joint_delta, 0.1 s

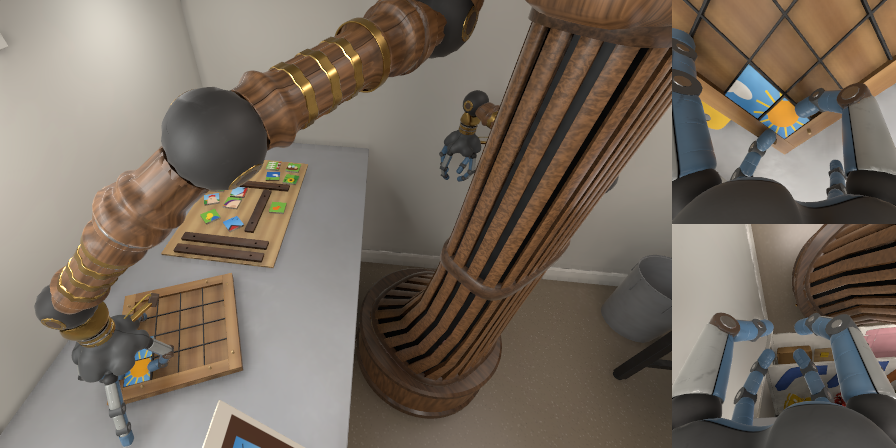R joints -1 -36 1 138 1 -102 -89, 265 -241 23, 0 0 -100, 1 100 0, 50, tips 0 -35 178, 35 0 179, 0 35 179, -35 0 179. L joints 106 88 -143 62 119 -43 18, 123 945 24, 0 0 -100, -29 -96 0, 45, tips 0 34 163, 136 0 165, 0 -31 163, -136 0 165. Torso joints 449. Base. Camera -362 755 785, 59 -41 -70, -56 -83 2

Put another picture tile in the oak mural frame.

R500500500500500500500499t500500500i500500500m500500500r500500500 L501500501500500498499499t500500501i500500500m500500500 B500500500
